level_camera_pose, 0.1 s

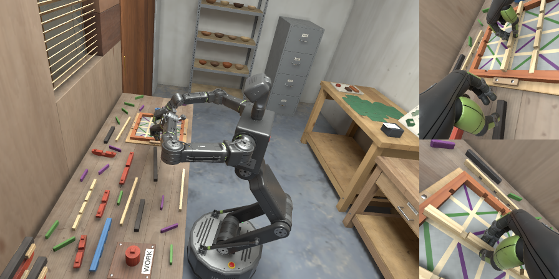R -196 932 1521, -1 100 3, -100 -1 -4, 8, tips 15 35 125, 24 58 126, 7 57 126, -10 43 56, -22 41 51. L -160 890 1296, 0 100 0, 69 0 -73, 21, tips 15 -29 124, 24 -65 126, 6 -65 125, -10 -40 66, -22 -39 60. Base. Camera 984, 8 54 83, 99 -14 0
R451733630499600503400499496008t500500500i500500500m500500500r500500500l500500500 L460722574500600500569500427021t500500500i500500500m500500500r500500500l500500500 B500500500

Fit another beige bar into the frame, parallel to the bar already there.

R451733630499600503400499496000t500511497i499495498m499494497l501499501 Ll501500500
